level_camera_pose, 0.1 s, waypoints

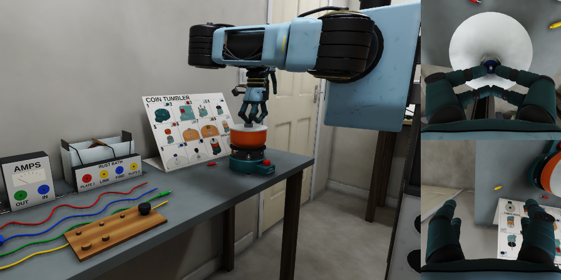R 239 49 1101, 0 100 0, -62 0 -79, 112, tips 19 -66 131, 19 66 131, -19 66 131, -19 -66 131. L 152 155 869, -2 100 1, 60 1 80, 10, tips 19 13 109, 19 -13 109, -19 -6 108, -19 6 108. Base. Camera 321, 0 23 97, 100 1 0
R560512525500600500438500421112t500500500i500500500m500500500r500500500 L538539467498600501560501580010t500500500i500500500m500500500r500500500 B500500500

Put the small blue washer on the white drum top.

L538539467498600501559500580000t500498499i500504497m500502498r500498498
